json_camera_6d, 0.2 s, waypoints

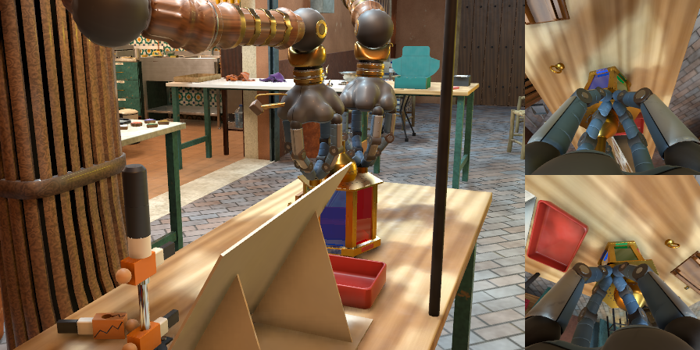R 107 -11 1221, 9 95 30, 57 -29 76, 9, tips 0 -14 179, 14 0 179, 0 14 179, -14 0 179. L 225 -37 1322, -5 98 18, 97 1 24, 10, tips 0 15 179, 15 0 179, 0 -15 179, -14 0 179. Base. Camera 474, -2 -97 -24
{"right": {"position": [0.107, -0.011, 1.221], "rotation": [-0.814, -0.104, 0.571, 0.573, -0.294, 0.765], "gripper": 0.009, "thumb": [0.000, -0.014, 0.179], "index": [0.014, 0.000, 0.179], "middle": [0.000, 0.014, 0.179], "ring": [-0.014, 0.000, 0.179]}, "left": {"position": [0.225, -0.037, 1.322], "rotation": [-0.230, -0.187, 0.955, 0.972, 0.008, 0.236], "gripper": 0.010, "thumb": [0.000, 0.015, 0.179], "index": [0.015, 0.000, 0.179], "middle": [0.000, -0.015, 0.179], "ring": [-0.014, 0.000, 0.179]}, "base": [0.000, 0.000, 0.000]}

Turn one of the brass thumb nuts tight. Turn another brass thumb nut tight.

{"right": {"position": [0.108, -0.010, 1.220], "rotation": [-0.975, 0.020, 0.221, 0.204, -0.309, 0.929], "gripper": 0.009, "thumb": [0.000, -0.014, 0.179], "index": [0.014, -0.001, 0.179], "middle": [0.000, 0.015, 0.179], "ring": [-0.014, -0.001, 0.179]}, "left": {"position": [0.225, -0.037, 1.322], "rotation": [-0.599, -0.173, 0.782, 0.799, -0.071, 0.597], "gripper": 0.010, "thumb": [0.000, 0.014, 0.179], "index": [0.014, 0.000, 0.180], "middle": [0.000, -0.015, 0.179], "ring": [-0.014, 0.001, 0.179]}, "base": [0.000, 0.000, 0.000]}
